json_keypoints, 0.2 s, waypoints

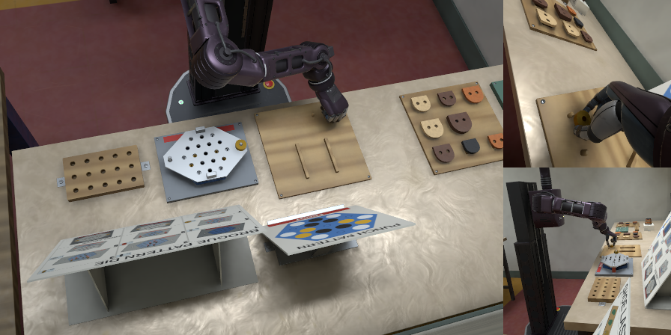R 417 128 824, 0 0 -100, 84 54 0, 13, tips 13 20 105, 13 56 105, 5 37 61, -9 34 55, -18 33 49. Base. Camera 964 -362 1908, -38 20 -90, 29 95 9
{"arm": {"points": [416.5, 127.7, 943.9, 402.8, 118.7, 823.8, 430.8, 136.7, 823.9], "thumb": [12.7, 20.4, 104.7], "index": [12.9, 56.0, 105.4], "middle": [5.3, 36.6, 61.5], "ring": [-8.6, 34.0, 54.6], "little": [-18.3, 32.9, 49.3]}, "base": [0.0, 0.0, 0.000]}

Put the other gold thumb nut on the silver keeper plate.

{"arm": {"points": [417.2, 128.0, 944.0, 408.4, 122.4, 824.0, 425.3, 133.2, 824.0], "thumb": [14.2, 39.5, 98.7], "index": [15.5, 39.0, 99.9], "middle": [5.3, 36.6, 58.8], "ring": [-8.6, 34.0, 52.2], "little": [-17.2, 32.8, 48.1]}, "base": [0.0, 0.1, 0.001]}
